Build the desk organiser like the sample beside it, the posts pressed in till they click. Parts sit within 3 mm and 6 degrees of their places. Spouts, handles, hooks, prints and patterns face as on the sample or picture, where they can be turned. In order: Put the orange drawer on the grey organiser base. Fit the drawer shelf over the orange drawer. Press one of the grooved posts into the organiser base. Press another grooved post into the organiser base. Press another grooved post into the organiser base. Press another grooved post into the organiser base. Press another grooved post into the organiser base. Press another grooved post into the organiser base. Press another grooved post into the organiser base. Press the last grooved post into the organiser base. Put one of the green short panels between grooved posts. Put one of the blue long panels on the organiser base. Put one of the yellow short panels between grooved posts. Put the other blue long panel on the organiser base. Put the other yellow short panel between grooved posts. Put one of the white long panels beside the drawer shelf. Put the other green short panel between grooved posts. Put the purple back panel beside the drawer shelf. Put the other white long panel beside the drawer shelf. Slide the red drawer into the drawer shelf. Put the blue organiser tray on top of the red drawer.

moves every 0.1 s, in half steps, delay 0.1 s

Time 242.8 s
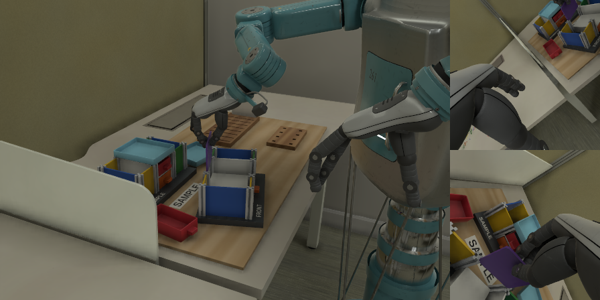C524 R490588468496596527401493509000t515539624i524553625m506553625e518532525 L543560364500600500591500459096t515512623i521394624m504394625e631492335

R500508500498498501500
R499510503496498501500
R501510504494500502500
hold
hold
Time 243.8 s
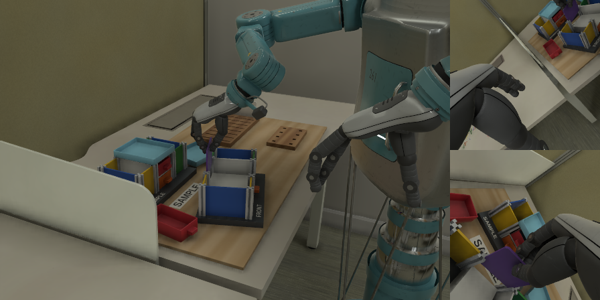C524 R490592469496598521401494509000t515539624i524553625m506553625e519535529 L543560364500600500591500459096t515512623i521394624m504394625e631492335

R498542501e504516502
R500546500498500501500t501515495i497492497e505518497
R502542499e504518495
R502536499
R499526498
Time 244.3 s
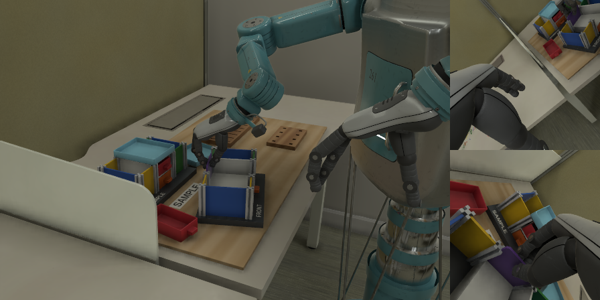C524 R490603469495598519401493509000t514539624i523553625m506553625e520539529 L543560364500600500591500459096t515512623i521394624m504394625e631492335

R500518500
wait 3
Rt501507497i499496498m500496498
Rt499500500i500499500m500499500
Rt500499500i500501500m500501500
Rt500499500i500502500m500502500
Rt500498500i500502500m500502500
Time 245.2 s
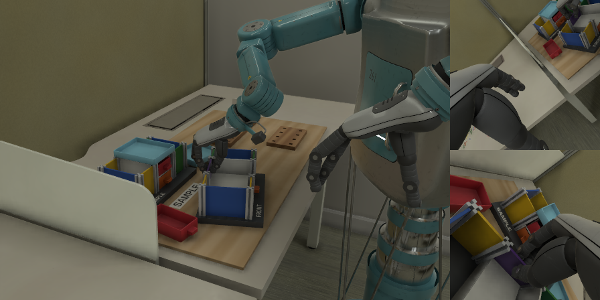C524 R490606469495598519401493509002t514538624i523554626m506554626e520542529 L543560364500600500591500459096t515512623i521394624m504394625e631492335

Rt500497500i500503500m500503500
Rt501495500i500505500m500505500
Rt501497500
Ri501503500
hold
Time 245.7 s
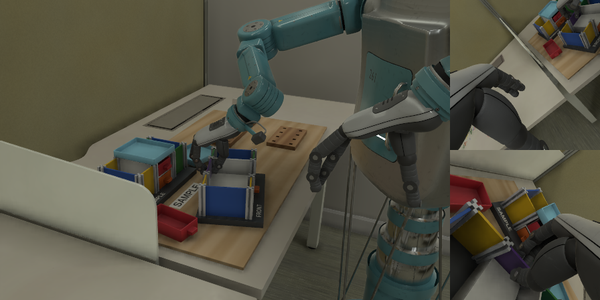C524 R490606469495598519401493509012t515533624i523560625m506560625e520542529 L543560364500600500591500459096t515512623i521394624m504394625e631492335

R500490500
R500472500
R501456512500498500500
R505450533502492499500
R512454560502486499500
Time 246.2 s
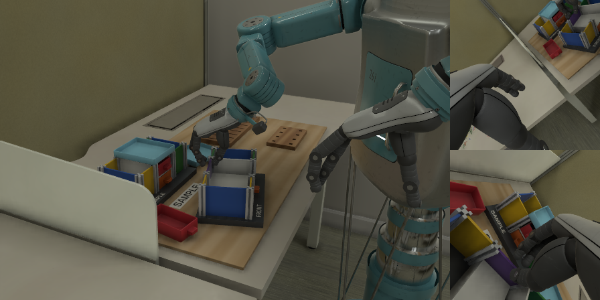C524 R490600471495598519401493508012t515533624i524560625m506560626e520539530 L543560364500600500591500459096t515512623i521394624m504394625e631492335

R517466583502480499500e517462597
R520478597504476499500e530462612
R521486602504474499500e545468617
R522490604504474499500e561472618
R521492602504474499500e574472616
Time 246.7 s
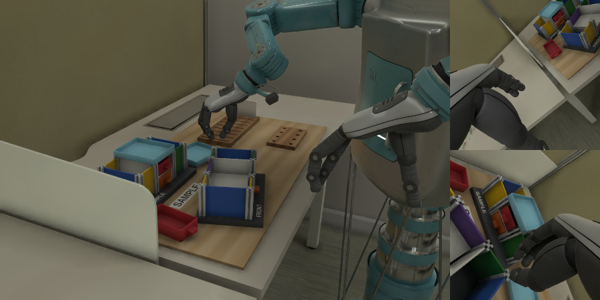C524 R495592494491597520401493488012t515533624i524560625m506560626e526530556 L543560364500600500591500459096t515512623i521394624m504394625e631492335

R522494604504474499500e590474611
R520496605503474501500e605476605
R520496605502476499500
R520498605503476501500
R520498605503474501500
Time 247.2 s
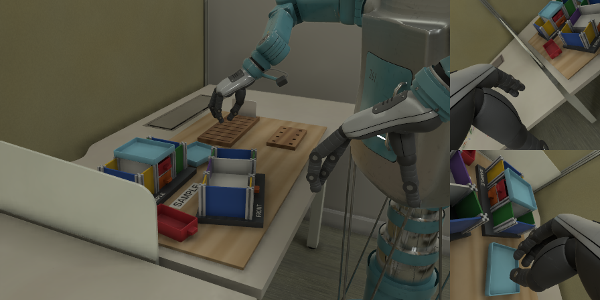C524 R501591524485597520408494462012t515533624i524560625m506560626e558523588 L543560364500600500591500459096t515512623i521394624m504394625e631492335

R523500605504474499500
R520500605503474501500
R520502605503474501500
R522502604504474502500
R522502604504472502500
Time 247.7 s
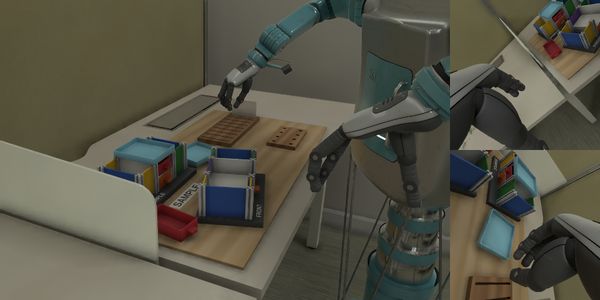C524 R506591549481596519418495443012t515533624i524560625m506560626e585520596 L543560364500600500591500459096t515512623i521394624m504394625e631492335

R520502600504474502500
R516502591504478502500
R516502584503480501500
R517504585503478501500
R518506591501476502500
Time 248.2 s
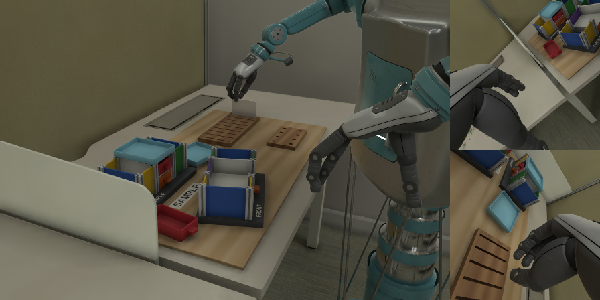C524 R511592576475595517433495426012t515533624i524560625m506560626e601515596 L543560364500600500591500459096t515512623i521394624m504394625e631492335

R518508594502474503500
R520510597502472503500
R521514599502472503500
R520518600502474503500
R517524590504478502500
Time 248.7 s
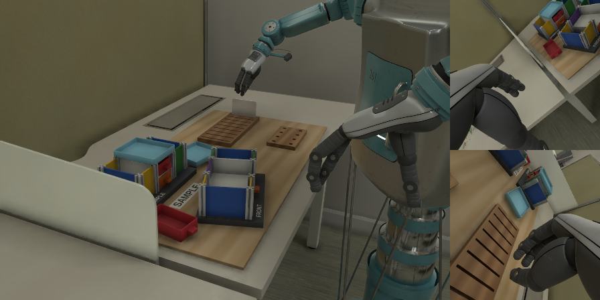C524 R516594599469595511450494414012t515533624i524560625m506560626e602520596 L543560364500600500591500459096t515512623i521394624m504394625e631492335

R514526575503482501500
R510528551503486501500
R506526530
R502518513503498501500
hold
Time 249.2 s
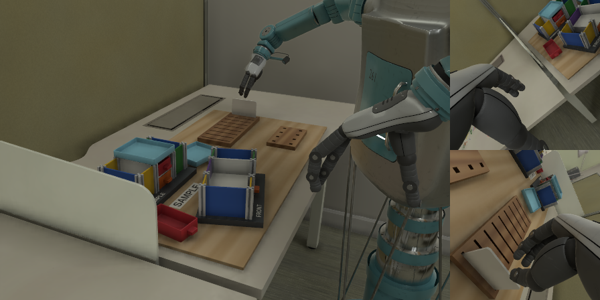C524 R519601613467594508461495408012t515533624i524560625m506560626e591523596 L543560364500600500591500459096t515512623i521394624m504394625e631492335

hold
hold
Re502506499
Re509516499
Re509520499
Re509522499
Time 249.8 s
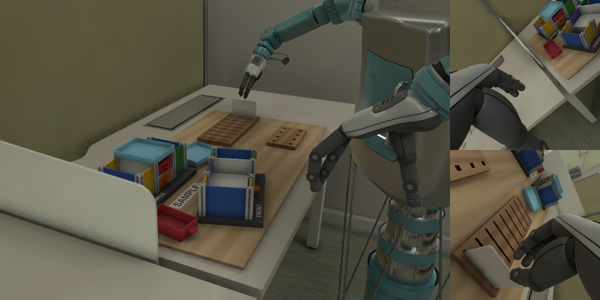C524 R518601614467594509462495408012t515533624i524560625m506560626e591524596 L543560364500600500591500459096t515512623i521394624m504394625e631491335

Re511522498
Re512524497
R500500500e509526496
Re507528496
Re505532494
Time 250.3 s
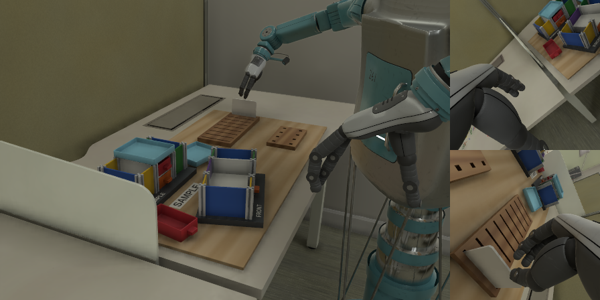C524 R518601614467594509461495408012t515533624i524560625m506560626e594530596 L543560364500600500591500459096t515512623i521394624m504394625e631492335

Re505534494
R499504503e503538491
R501512504500498500500e497546488
R499520503e492550484
R498524501e489552481
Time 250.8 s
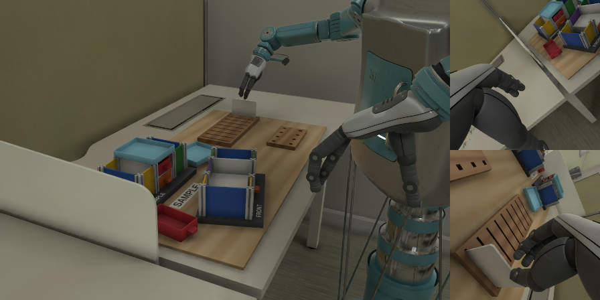C524 R518602614467594509462495408012t515533624i524560625m506560626e595540593 L543560364500600500591500459096t515512623i521394624m504394625e631492335

R497522499e489544483
R500522500e491532487
R500518500e493522490
R500514500e494516492
R500510500e496510493
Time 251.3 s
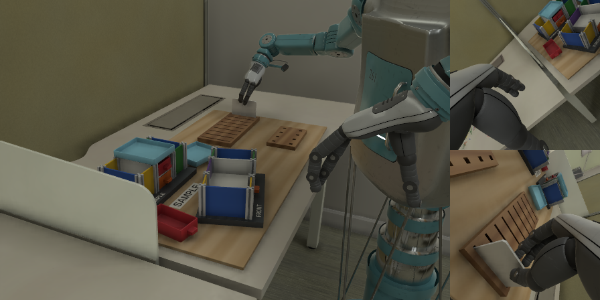C524 R518608614467594509462495407012t515533624i524560625m506560626e592550589 L543560364500600500591500459096t515512623i521394624m504394625e631492335

hold
hold
hold
Rt500504500i500495500m500495500
hold
Rt500504500i500494500m500494500
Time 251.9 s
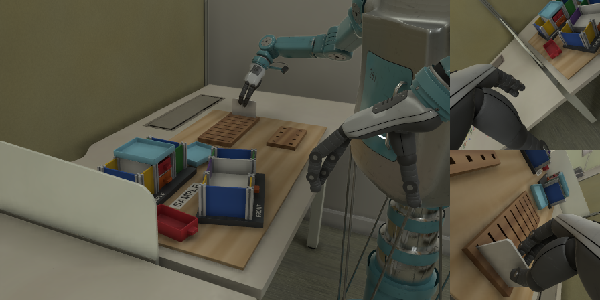C524 R518609614467594509462495407011t515534624i524560626m506560626e592552588 L543560364500600500591500459096t515512623i521394624m504394625e631491335

Rt500504501i500494500m500494500
Rt500504501i500495500m500495500
Rt500502499i499498499m500498499
Rt501509496i498496498m500497497
Rt502515493i498494497m499494496
